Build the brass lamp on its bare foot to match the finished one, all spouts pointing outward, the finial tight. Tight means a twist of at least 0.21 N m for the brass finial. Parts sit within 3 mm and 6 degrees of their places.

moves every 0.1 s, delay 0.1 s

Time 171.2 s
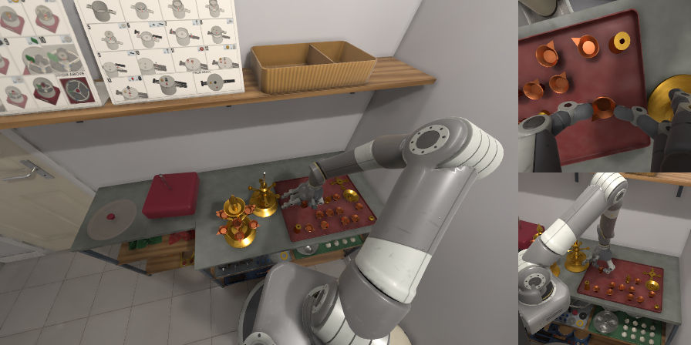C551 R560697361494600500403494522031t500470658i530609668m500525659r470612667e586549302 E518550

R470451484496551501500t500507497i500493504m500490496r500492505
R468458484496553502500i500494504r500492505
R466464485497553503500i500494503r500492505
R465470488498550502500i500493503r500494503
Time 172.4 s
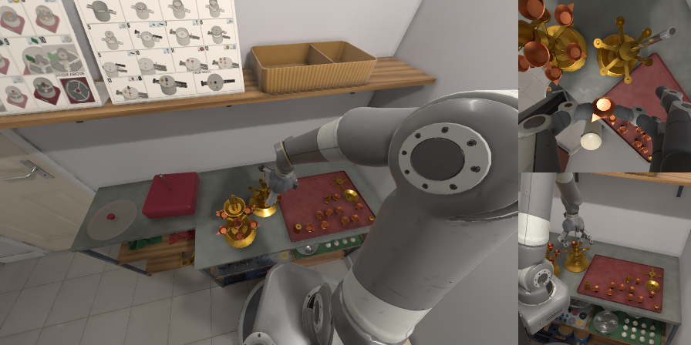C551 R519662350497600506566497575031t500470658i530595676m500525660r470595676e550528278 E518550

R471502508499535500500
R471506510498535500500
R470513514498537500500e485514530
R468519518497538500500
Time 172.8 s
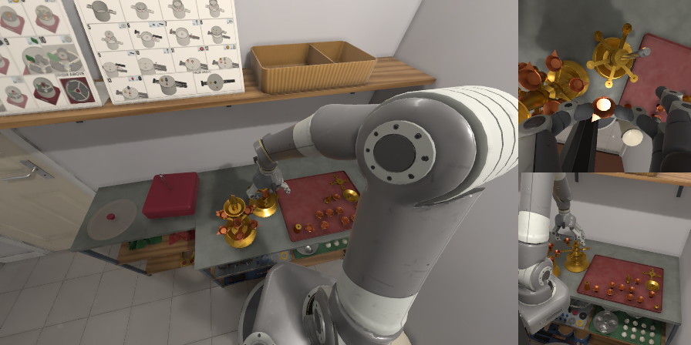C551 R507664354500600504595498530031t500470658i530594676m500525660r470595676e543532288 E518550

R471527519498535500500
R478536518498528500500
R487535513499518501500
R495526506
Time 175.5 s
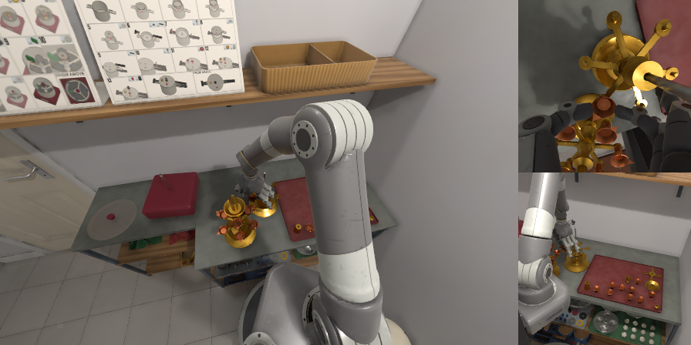C551 R494687363502600500597498476036t500468658i530594676m500527660r470596676e531546307 E518550

R500492500t500496500i500517491r500517491
R501484499i500521488m500504500r500516490
R506470497i500514491r500515489
R513460493501501500500i500512491r500512490
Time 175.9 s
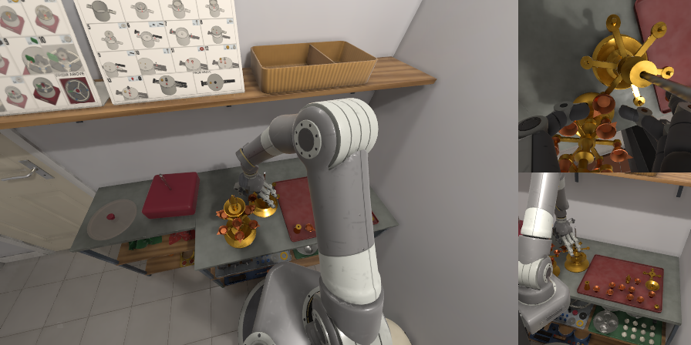C551 R495682362502600500597498476046t500464658i530614665m500534660r470612667e534542302 E518550

R528459488501500500500i500508493r500510493
R543465484501498499500i500506495
R556478486500494499500
R563491490500490499500r500501499
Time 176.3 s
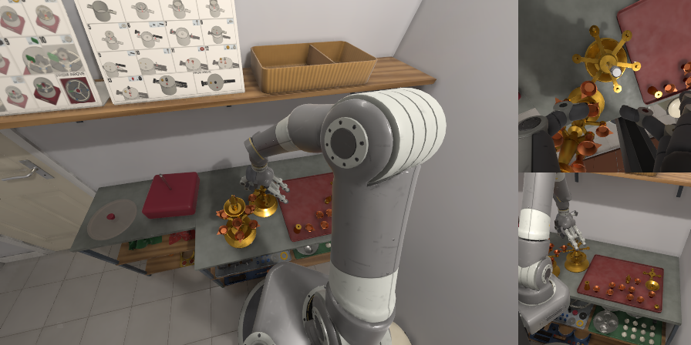C551 R509665357502600503598499478047t500464658i530624658m500534660r470624657e542532286 E518550

R566502497500487499500
R566508502499485499500e524499499
R566513507499483499500
R565516512500481499500
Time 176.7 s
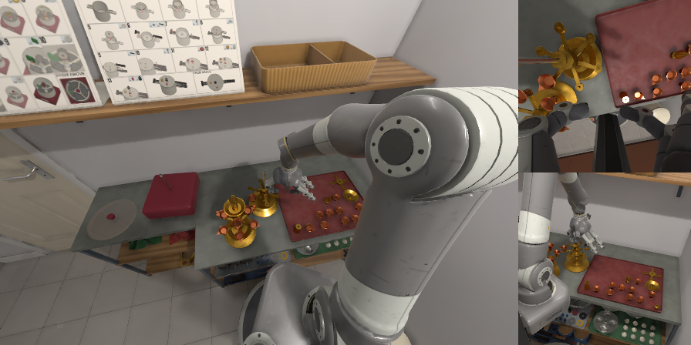C551 R538666357502600503600498499047t500464658i530624657m500534660r470625657e553531284 E518550

R562518515500479498500
R561518518500478498500
R560519520499478499500
R560521522500477499500
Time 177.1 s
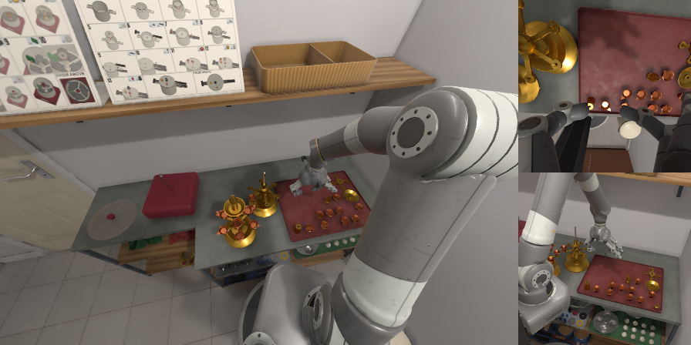C551 R566674364502600503595497531047t500464658i530624657m500534660r470625657e566536294 E518550

R559522523500476499500
R558522523500475498500
R557524524501475498500e540529518
R556527523501476499500
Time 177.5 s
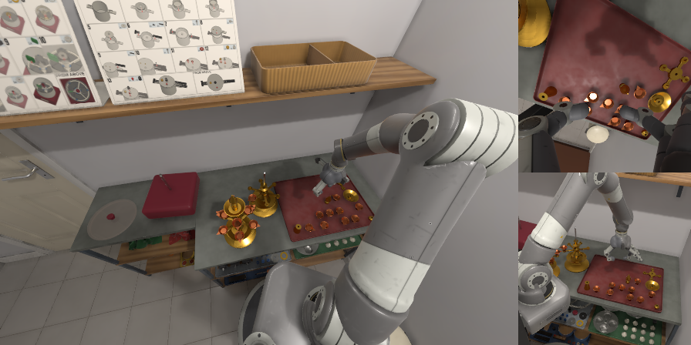C551 R591684374502600503577497564047t500464658i530624657m500534660r470625657e583548303 E518550

R554531521501477499500
R549536518501479499500
R533541512501486499500
R518542506502493499500
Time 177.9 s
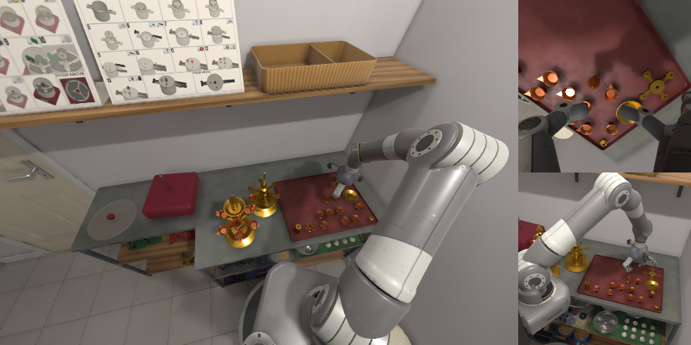C551 R614699383501600503552497586047t500464658i530624657m500534660r470625657e598565310 E518550

R507532503502497499500
R501519501
R498509501
hold
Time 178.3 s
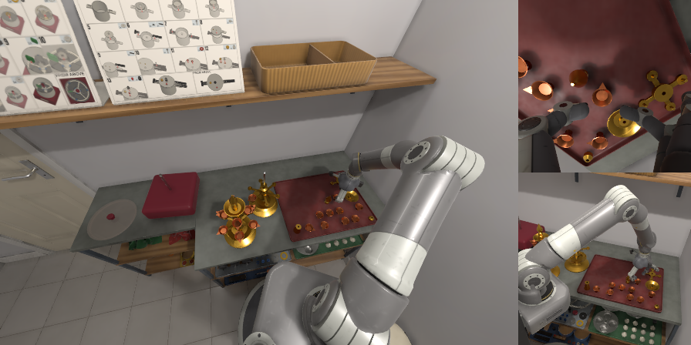C551 R617711384501600504548495588047t500464658i530624657m500534660r470625657e600572314 E518550

R499500500500500499500
hold
hold
hold
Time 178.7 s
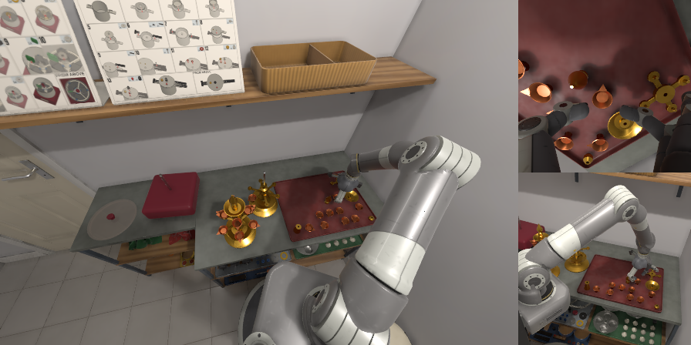C551 R617712384502600505548495588047t500464658i530624657m500534660r470625657e600571314 E518550

hold
R500508499
R500516499
R500520499
R500517500
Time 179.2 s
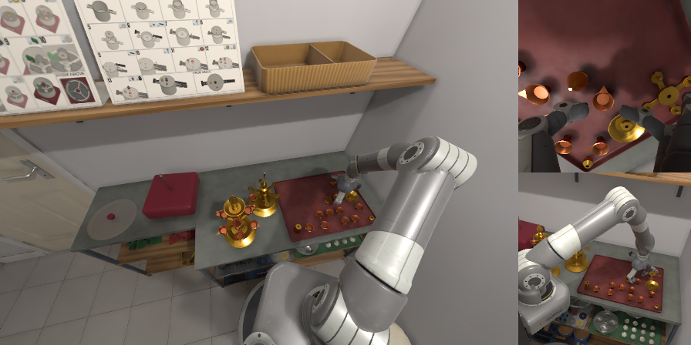C551 R617716383502600504548495588047t500464658i530624657m500534660r470625657e601575316 E518550

R500510500
R500503500
hold
hold
Rt500503500m500496500
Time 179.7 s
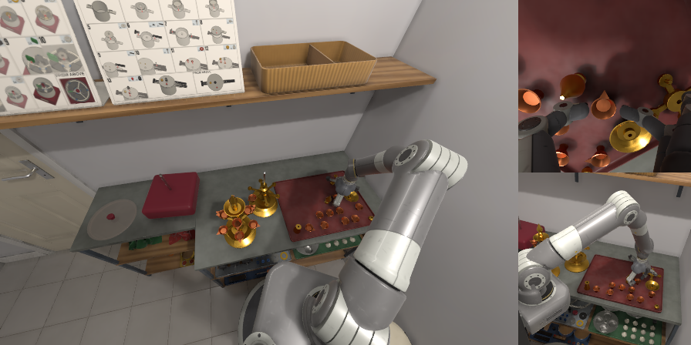C551 R617720384502600504548495588047t500464658i530624657m500534660r470625657e601577317 E518550

Rt500504500m500495500
Rm500495500
Rt500506500m500495500
Rt500506500m500495500
Rm500495500
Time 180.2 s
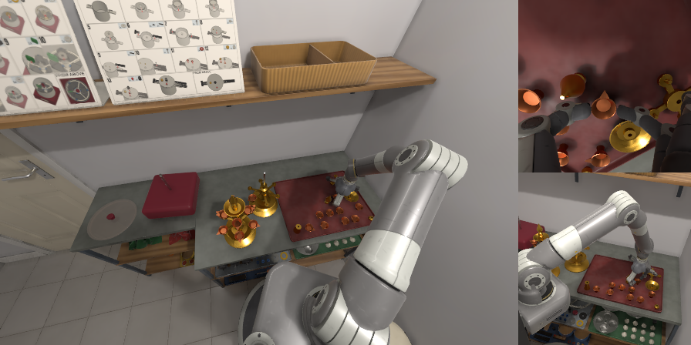C551 R617720384502600505548495588037t500468658i530624657m500528660r470625657e601577317 E518550

Rt500500499m500497499r500499501
Rt500501499i500495504m500495498r500495505
R500500500i500493506r500493506
R500494500t500503499i500493506m500495499r500493506
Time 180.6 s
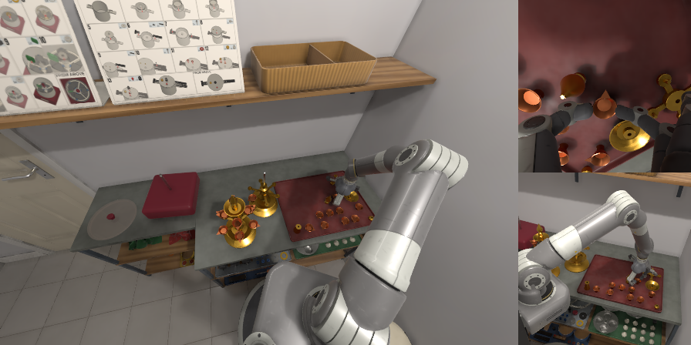C551 R617720384502600505548495588034t500469658i530622659m500526659r470623659e601576317 E518550

R499485500i500493505
R494470504500501500500t500504499i500492505m500496499r500495504e495482492
R487458508499502499500t500505498i500492505m500494498r500495504e487476492
R473454517498504497500t500506498i500494504r500495504
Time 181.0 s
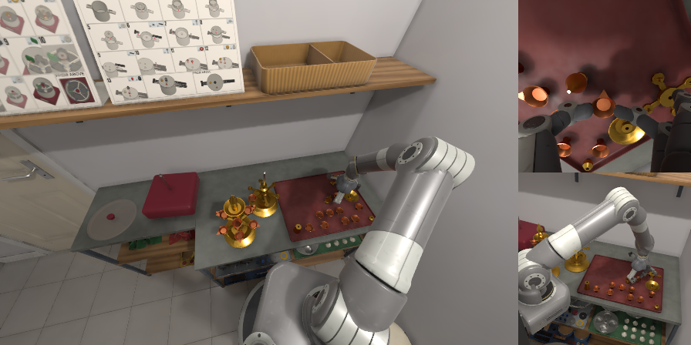C551 R615710385503600505549495587032t500470658i530612666m500525660r470616665e598569314 E518550

R459457525497505497500i500495503m500492497r500496503
R449463530497505497500t500506498i500494504m500491497
R446468529497504496500t500507498i500494504m500490496
R443471527497503496500t500507497i500493504m500489495r500498502
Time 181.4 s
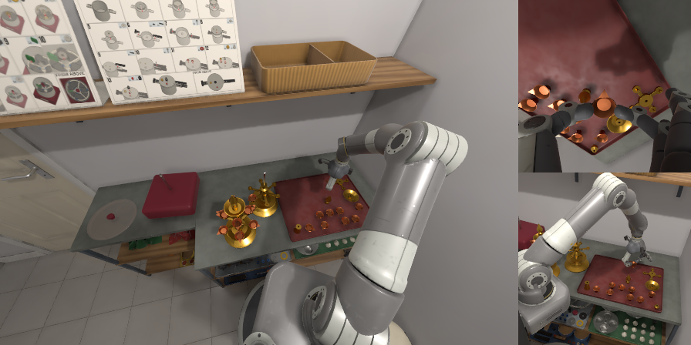C551 R597693395507600501555495584032t500471658i530605671m500525660r470611668e581562318 E518550

R441474524497502497500i500492504r500497502
R439477522497500498500e468502512
R438479519498499498500i500495502
R437481515499498499500
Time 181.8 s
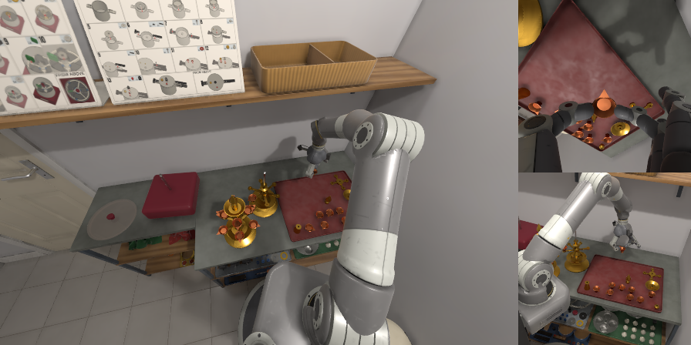C551 R571681405512599497556496583031t500471658i530597675m500525660r470606672e565562323 E518550

R435483510499496499500
R434485505499495500500
R434487499500494501500
R435489492500493502500
